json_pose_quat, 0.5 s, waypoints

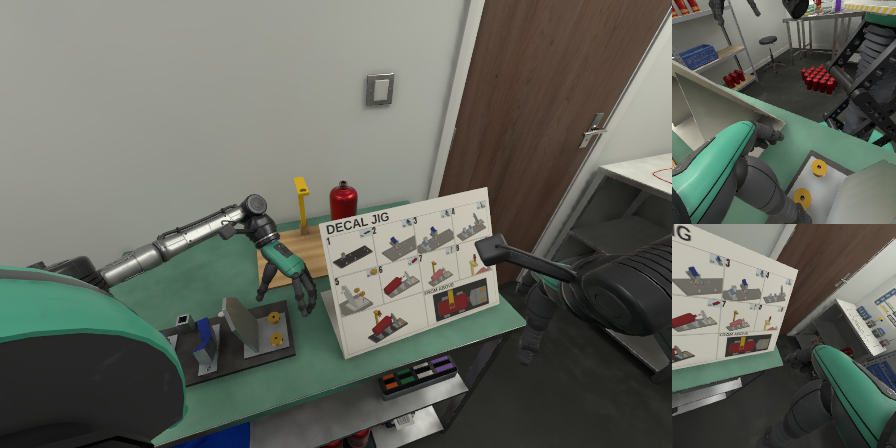R 424 -75 236, 0 0 -100, 100 0 0, 96, tips 15 -12 123, 21 106 124, 4 106 125, -13 107 122, -28 104 102. L 356 342 87, -42 -8 -91, -18 98 -1, 96, tips 15 12 123, 21 -104 125, 4 -107 125, -13 -107 122, -28 -104 102. Base. Head 30 34. Camera 97 44 584, 69 41 -60, 50 -87 -2
{"right": {"position": [0.424, -0.075, 0.236], "rotation": [0.000, -0.707, -0.707, 0.000], "gripper": 0.096, "thumb": [0.015, -0.012, 0.123], "index": [0.021, 0.106, 0.124], "middle": [0.004, 0.106, 0.125], "ring": [-0.013, 0.107, 0.122], "little": [-0.028, 0.104, 0.102]}, "left": {"position": [0.356, 0.342, 0.087], "rotation": [0.216, 0.089, -0.972, 0.023], "gripper": 0.096, "thumb": [0.015, 0.012, 0.123], "index": [0.021, -0.104, 0.125], "middle": [0.004, -0.107, 0.125], "ring": [-0.013, -0.107, 0.122], "little": [-0.028, -0.104, 0.102]}, "base": [0.000, 0.000, 0.000], "head": [0.519, 0.601]}

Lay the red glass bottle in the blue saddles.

{"left": {"position": [0.405, 0.355, 0.099], "rotation": [0.291, 0.355, -0.880, 0.119], "index": [0.021, -0.106, 0.124], "ring": [-0.012, -0.107, 0.122]}}
